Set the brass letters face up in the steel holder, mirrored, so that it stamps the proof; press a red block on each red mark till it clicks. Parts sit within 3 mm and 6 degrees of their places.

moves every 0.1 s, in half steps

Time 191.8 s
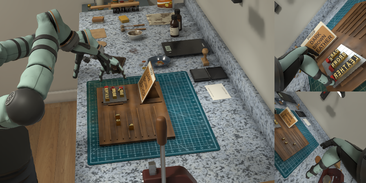C529 R456657561500600500596500527080t513490603i518589604m503590605e423639485 L462718666499600500400499490060t515510603i511411603m505463563e380691707

Lt499500500
Lt499500500i501500501
Lt499501500
hold
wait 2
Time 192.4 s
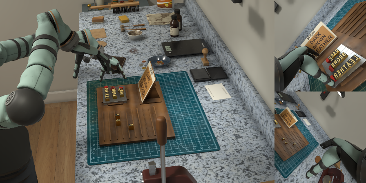C529 R456657561500600500596500527080t513490603i518589604m503590605e423639485 L462718666499600500400499490061t513511603i513411604m505463563e380691707

L497496498506514494500t500498501i500507502
L498496496512528491500t500492502i500513502e490520501
L495496497513532489500t500488501i500516501
L497498498513532489500t499488501i500512500
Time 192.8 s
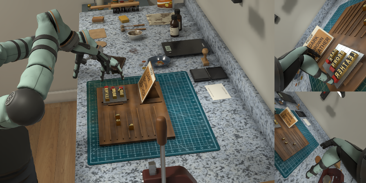C529 R456657561500600500596500527080t513490603i518589604m503590605e423639485 L462718666505600506400505507049t513504605i513423606m505463563e378694708

L497498498513532489500t499489500i500510500
L497498498513532489500t500490500i500512500
L496498500513532489500t500489500i500512500
L496498500513532489500t500490500i500512500
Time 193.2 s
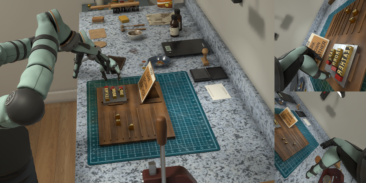C529 R456657561500600500596500527080t513490603i518589604m503590605e423639485 L462718666516598514406511532029t513491605i513437606m505463563e375696709

L497498498513534489500t500491500i500506500
L498498496513534489500t500491500i500505500
L499498497513532489500i500502500
L500498496513532489500t500497499i500507499m500500499
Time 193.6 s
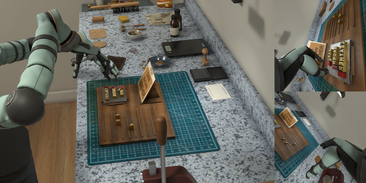C529 R456657561500600500596500527080t513490603i518589604m503590605e423639485 L462718666529594518418514556015t513481605i513444606m505463563e372697710

L501500494513532489500t500498500i500501500
L503500495513532489500t500498499i500502499
L506502494512532491500t500493499i501504499m500500499
L507504492513532489500t500497500i500499500m500500501
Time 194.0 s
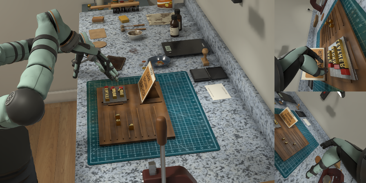C529 R456657561500600500596500527080t513490603i518589604m503590605e423639485 L464718665540590518436514575010t513478604i513448605m505463562e371698710

L507504492513532489500m500500501
L507506492513532489500
L507508492513532489500
L506508494513534489500
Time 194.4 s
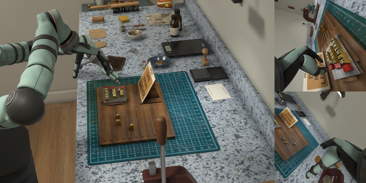C529 R456657561500600500596500527080t513490603i518589604m503590605e423639485 L466720663552584515457510590009t513476604i513446605m505463563e371700709

L506508494513534489500i500499500
L504508493513532489500
L503508495513532489500
L501506498513530489500
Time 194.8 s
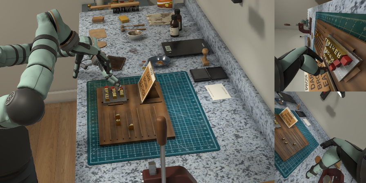C529 R456657561500600500596500527080t513490603i518589604m503590605e423639485 L468722662562578509482503598010t513476605i513445605m505463563e373703708

L501504498508518493500
hold
hold
L498498499500500500500
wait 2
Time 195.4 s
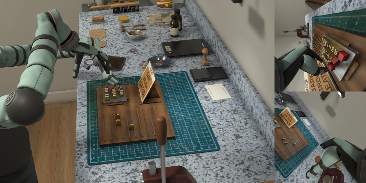C529 R456657561500600500596500527080t513490603i518589604m503590605e423639485 L468723661565576506490500600010t513476605i513445605m505463563e373703707

hold
hold
L497496498
hold
L496496500
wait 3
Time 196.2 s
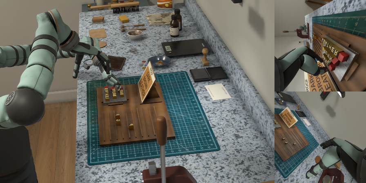C529 R456657561500600500596500527080t513490603i518589604m503590605e423639485 L468723661565576506490500600010t513476605i513445605m505463563e373703707

L497504498
L497512498
L497510498
L498504499
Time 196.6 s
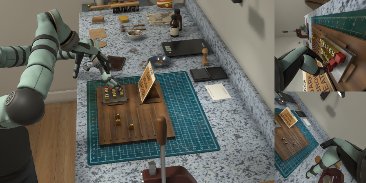C529 R456657561500600500596500527080t513490603i518589604m503590605e423639485 L468725661565576506490500600010t513476605i513445605m505463563e373705707

L498500499
hold
hold
L497500501
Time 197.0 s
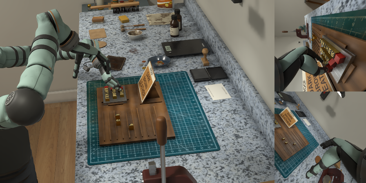C529 R456657561500600500596500527080t513490603i518589604m503590605e423639485 L468726661565576506490500600010t512476605i513445605m505463563e373705707

L499502502
hold
hold
hold
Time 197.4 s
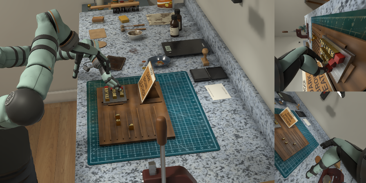C529 R455657561500600500596500527080t513490603i518589604m503590605e424639485 L468726661565576506490500600010t512476604i513445605m505463563e372705707

L499498502i500500501
hold
Lt501501500
L498498499
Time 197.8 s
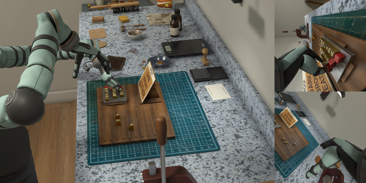C529 R456657561500600500596500527080t513490603i518589604m503590605e424639485 L468726661565576506490500600010t513476604i513445606m505463563e372705707

hold
Li500500499
Lt500497500i500506499
Lt500495500i501507500
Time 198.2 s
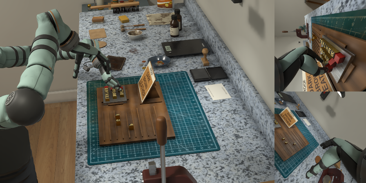C529 R456657561500600500596500527080t513490603i518589604m503590605e423639485 L468726661565576506490500600009t513477604i513446605m505463563e372705707

Li501505500
Lt500495500i501506500
Lt500495500i501507499
Lt500501500i501507499
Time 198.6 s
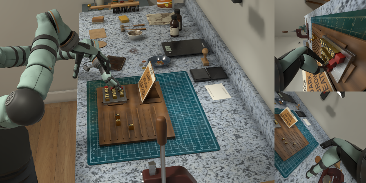C529 R456657561500600500596500527080t513490603i518589604m503590605e423639485 L468725661565576506490500600003t513472605i513451606m505463563e372705707

Lt501497499i501505498
Lt501494498i501507498m500500497
Lt501492498
L499498502t501492498i501506498
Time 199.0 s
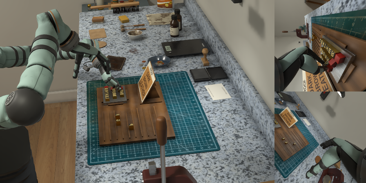C529 R456657561500600500596500527080t513490603i518589604m503590605e424639485 L468725661565576506490500600002t513472605i513452606m505463561e372705707

L500496500500500504500m500500497
L502494501499500511500
L503496502498500520500t501496499i501506498m500500497
L504496500497500526500t500499500i500503499
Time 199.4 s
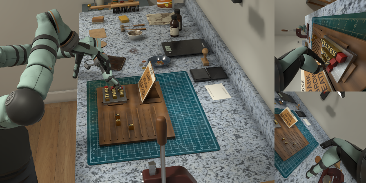C529 R456657561500600500596500527080t513490603i518589604m503590605e424639485 L468725661558581506490500600000t513468604i514455605m505463558e375702707

L506494501497500530500i501504499
L506494501496500532500t501498499
L506494501496500532500t501498499i501504499
L506494501498500531500i500503499
